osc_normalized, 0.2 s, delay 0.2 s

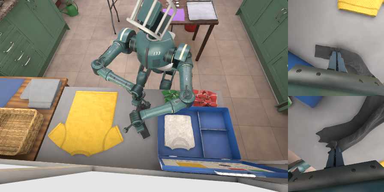R 397 52 838, 0 0 -100, 100 -7 0, 3. L 554 123 839, 0 -1 -100, -63 -78 0, 3. Base. Camera 716 290 1725, -39 -24 -89, -44 90 -5

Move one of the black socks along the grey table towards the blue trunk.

[0.020, 0.075, -0.041, 0.000, 0.000, 0.000, 1.00, 0.021, 0.083, -0.038, -0.007, -0.012, 0.000, 0.98, 0.000, 0.000, 0.000]
